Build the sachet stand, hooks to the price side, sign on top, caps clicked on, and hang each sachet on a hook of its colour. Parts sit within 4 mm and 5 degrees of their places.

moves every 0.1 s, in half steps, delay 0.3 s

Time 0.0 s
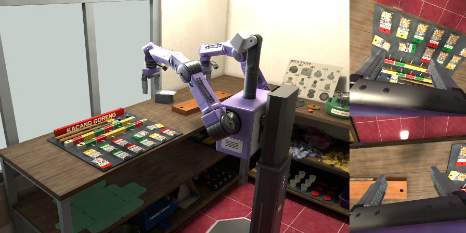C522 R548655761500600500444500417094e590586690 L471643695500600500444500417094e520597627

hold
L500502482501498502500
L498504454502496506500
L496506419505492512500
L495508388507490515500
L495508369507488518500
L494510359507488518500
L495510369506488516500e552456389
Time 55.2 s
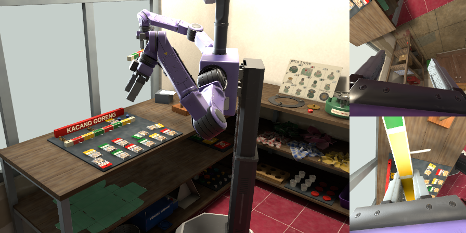C522 R454609794500600500596500470025e532572769 L461599546451587490520500402094e533611513

hold
hold
B500500497
B502500488
B505500474
L498498501 B507500459
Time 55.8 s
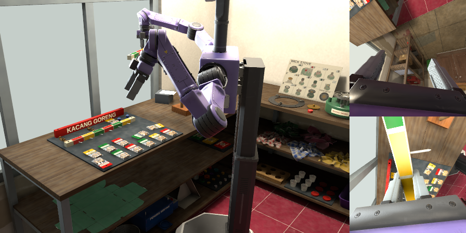C522 R454608795500600500596500470025e532572769 L461599546451587490520500402094e533611513

R500500506 B509500445
R503500506 L497498506 B511499434
B513499426
R504498501 B513499423
B513499422
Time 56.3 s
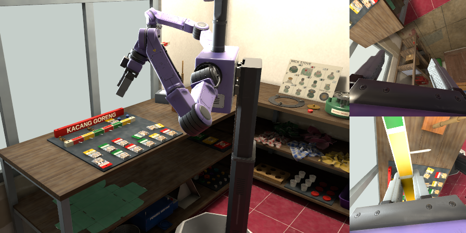C522 R471608808500600500591500459025e548572774 L446599560450587496507500400094e510610520

B513499422
B513499426
B512499434
B510499445
B507500458
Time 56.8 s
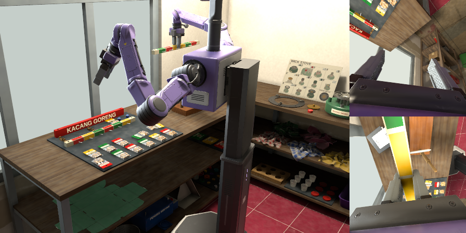C522 R518608831500600500575500434025e578572776 L420599602451587511478500402094e473610542

R497496497 B504500472
L501500492
R495496496 L501500492
hold
hold
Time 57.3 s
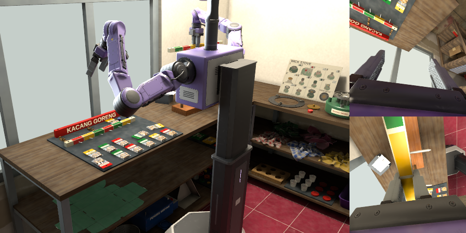C522 R540608837500600500566500424025e592572774 L413598622453587517465500406094e457610556

hold
hold
hold
hold
hold
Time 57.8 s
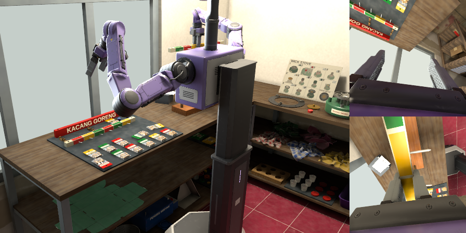C522 R539608837500600500566500425025e592572774 L413599622453587517465500406094e458610556

hold
hold
hold
R524506515500498500500
R551516531500494500500
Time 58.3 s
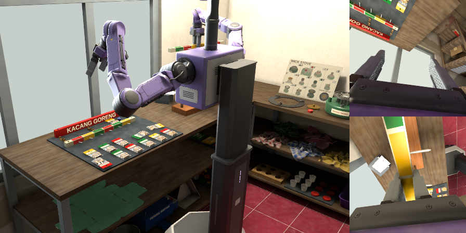C522 R539608837500600500566500425025e592572774 L413599621453587517465500406094e458610556

R582528551500492500500
R595538560500490500500
R578552549
R549560530
R519546511503498499500
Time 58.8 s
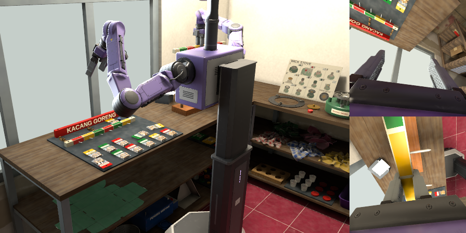C522 R551613844499600499569500428025e594574774 L413599621453587517465500406094e458610556

R504524501
R499506497
R499500497500500500500
hold
hold
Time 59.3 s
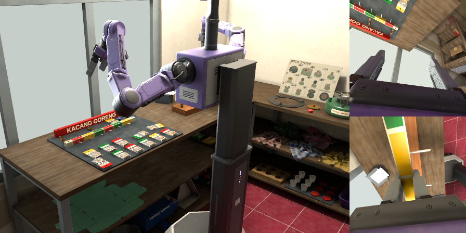C522 R555620847500600500570500429025e597578775 L413599621453587517465500406094e458610556

R500498500
R499502497
R499512497
R499526497498498499500
R501540498
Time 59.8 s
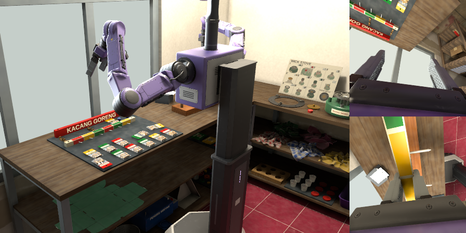C522 R555620847500600500570500429025e596578775 L413599622453587517465500406094e458610556

R500556500
R500570500
R500580500
R501584498
R501580498
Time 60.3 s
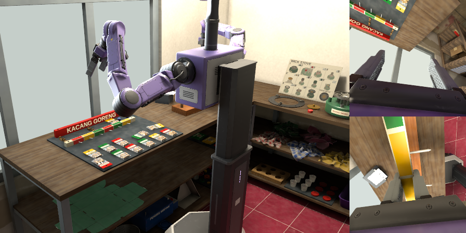C522 R555629847500600499571499429025e598581775 L413599621453587517465500406094e458610556

R501566498
R501552498
R501538498
R500524500
hold
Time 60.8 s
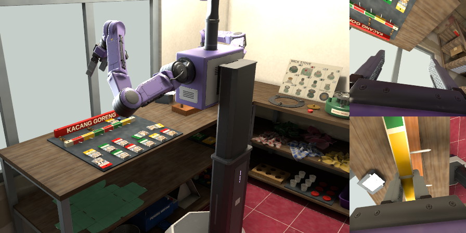C522 R555644847500600499571499429025e599586776 L413598622453587517465500406094e458610556

hold
hold
hold
R501522498
R501546498
R501570498
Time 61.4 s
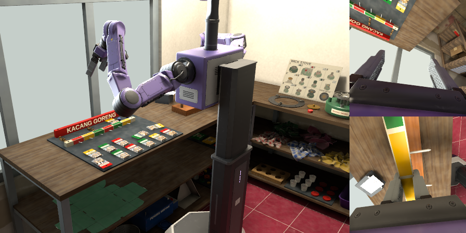C522 R555647847500600499571499429025e599587776 L413599621453587517465500406094e458610556

R500582500
R500588500
R500588500
R501586498502500501500
R501580498
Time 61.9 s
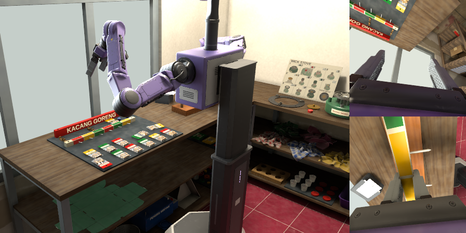C522 R555660847500600499571499429025e598591777 L413598621453587517465500406094e458610556

R501566498
R500548500
R500528500
hold
R501502498
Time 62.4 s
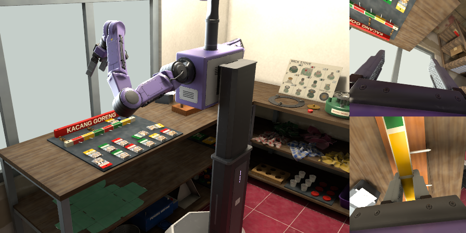C522 R555676846500600499571499429025e596596777 L413598621453587517465500406094e458610556

hold
hold
R500500500
R500502500500500500521
hold
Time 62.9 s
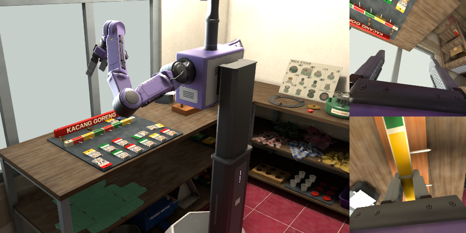C522 R555677846500600500571500429025e595597778 L413599621453587517465500406094e458610556

hold
hold
R500484500
R500458500
R500424500
R500394500
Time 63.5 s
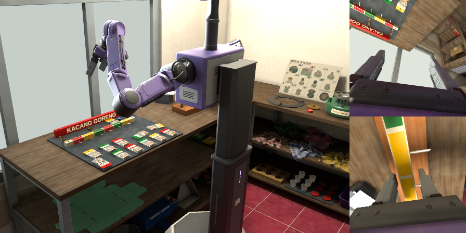C522 R555677846500600500571500429046e595597778 L413599621453587517465500406094e458610556

R500386500
R500396500
R500426500
R500458500
hold
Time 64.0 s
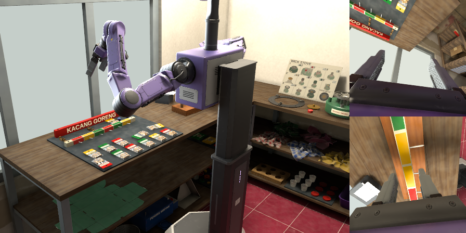C522 R555659846500600500571500429046e599591776 L413599621453587517465500406094e458610556

hold
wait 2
B500500502
B500500509
B500500519
R498500499 B500500531
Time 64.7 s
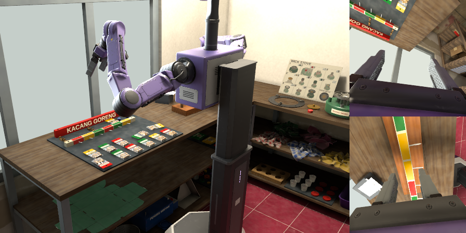C522 R555654846500600500571500429046e599589776 L413599621453587517465500406094e458610556

R496498499 L500500496 B500500541
R494498498 B500500550
B500500558
B500500566
R498500499 L501500498 B500500573
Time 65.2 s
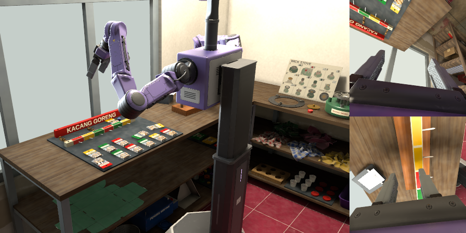C522 R536654846500600500577500436046e585589780 L417598608452587513474500403094e469610545

B500500578
B500500582
R498498499 B500500585
B500500587
L501500499 B500500587
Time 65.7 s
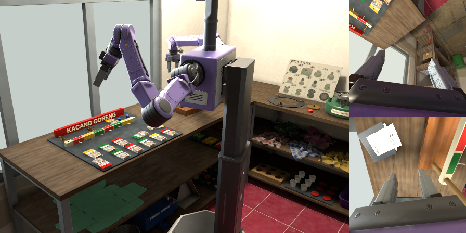C522 R488654835500600500590500457046e550589784 L430598576450587501499500400094e498611527

B500500586
B500500583
B500500580
B499500575
B499500569
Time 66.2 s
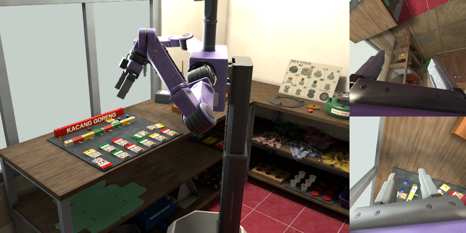C522 R435654807500600500599500486046e509589776 L458598542452587486528500404094e536611516

L501500502 B500500561
R503500501 B500500553
B500500543
R501502504 L496500501 B500500534
B500500524
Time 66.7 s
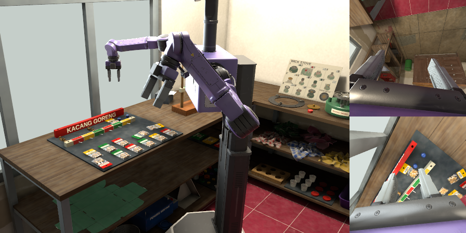C522 R400653773500600500599500510046e481589762 L487598521457587475551500414094e568611515

B500500513
R503500503 L499498502
hold
hold
hold
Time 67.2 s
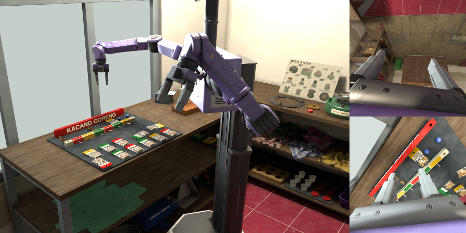C522 R390654758500600500598500519046e473589757 L498599516459587471559500419094e577611516

hold
hold
R502516483502510500500
R506534466504520501500
R508558442506534500500
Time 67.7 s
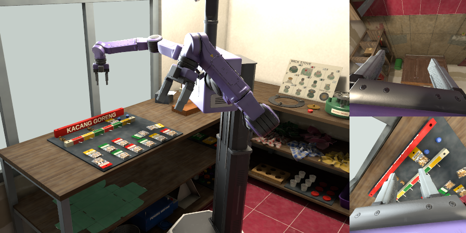C522 R390654759500600500598500519046e473589757 L498598516460587471559500419094e577610516

R511570427507542502497
R512578417507546502500
R512580410505548503500
R512582410503550503500
R512584410501550504500
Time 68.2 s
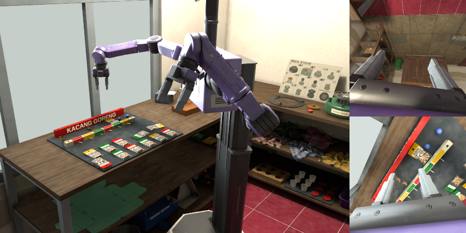C522 R391663750500600503600500501043e473591757 L498598516460587471559500419094e577610516

R512584410499550502500
R512584410497550503500
R512582410495550503500
R513582412492550502500
R512586418492546502500
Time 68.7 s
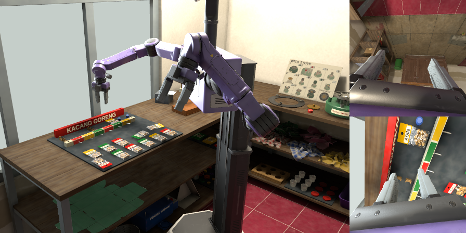C522 R394679732500600505595502468043e468595752 L498598516460587471559500419094e577610516

R511590429492542500500
R508588451494528500500
R505578472496516501500
R503554489498506500500
hold
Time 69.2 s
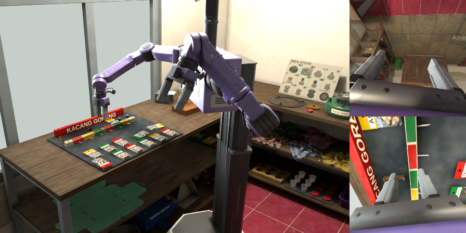C522 R396696716500600501579501439043e462602745 L498598516459587471559500419094e577610516

hold
hold
hold
R498518500
R496536501
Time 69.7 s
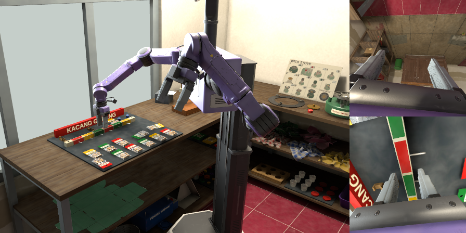C522 R396705713500600500576500436043e461606743 L498598516459587471559500419094e577610516

R496550501
R498550500
R500536502
hold
hold
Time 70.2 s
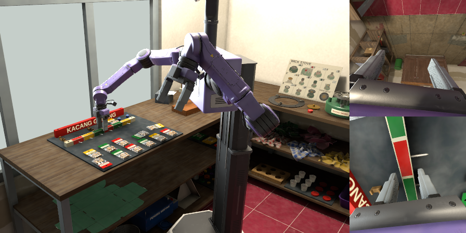C522 R396712713500600500577500436043e460609740 L498598516460587471559500419094e577610516

R500500500500500502460
R500500500500500500460
R500500500500500500466
hold
R500496500
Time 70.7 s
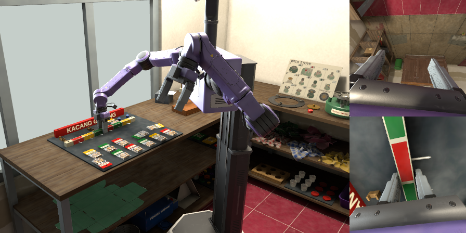C522 R396714714500600500577500436026e460610739 L498598516459587471559500419094e577610516

R500472500
R500442500500498500500
R500406498500492500500
R503382497500486500500
R505366497500478500500
R505360497500472500500
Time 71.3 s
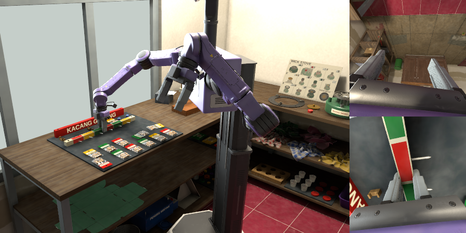C522 R396709714500600500577500436025e461607742 L498598516460587471559500419094e577610516

R505360495500468500500
R505360495500466500500
R507360494500466498500
R507360494500466498500
R507360494500466498500
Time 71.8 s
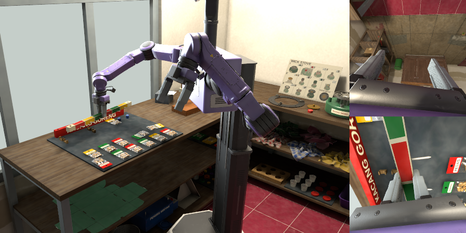C522 R397683713499600500587501450025e466594750 L498598516460587471559500419094e577610516

R507360494500466500500
R507360494500466500500
R507360494500466500500e514464505
R507358494500466498500
R505358495500466498500
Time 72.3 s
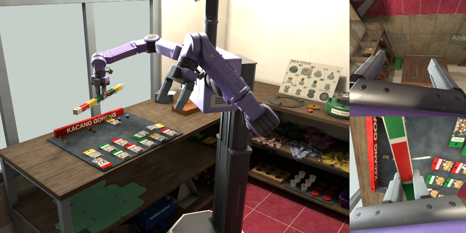C522 R398656712499600500596501472025e470585754 L498598516460587471559500419094e577610516

R504358493500464500500
R504358493500464500500
R506360492500466500500
R507362494500468500500
R507380494500472500500
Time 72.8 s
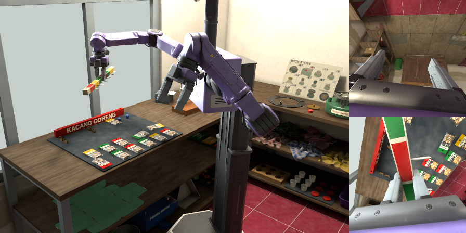C522 R399628711499600500600501496025e472577753 L498598516460587471559500419094e577610516

R505404497500476500500
R503440497
hold
hold
hold
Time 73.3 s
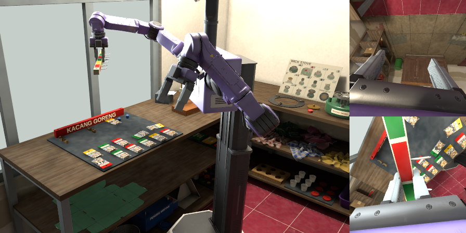C522 R400604710500600499599501516025e473567748 L498598516459587471559500419094e577610516

hold
hold
B499500497
B495500487
B488500471
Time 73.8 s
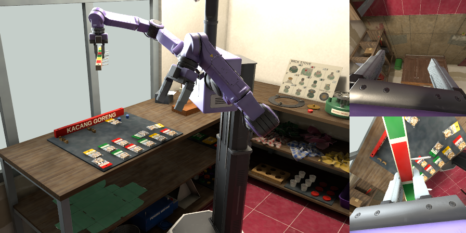C522 R400602710500600500598500518025e473567748 L498598516460587471559500419094e577610516

R503498505 L501498504 B482501454
B477501441
R509496510 L504496507 B473502432
B470502426
B469502422
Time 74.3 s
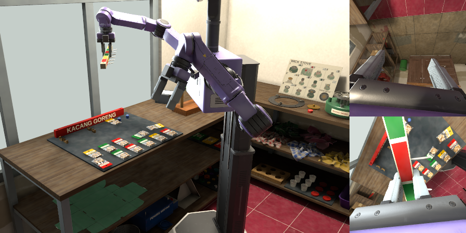C522 R414602729500600500600500507025e491567758 L489599525457587476549500413094e568610516

L501500497 B469502424
B471502428
B474502435
B478501446
B484501460
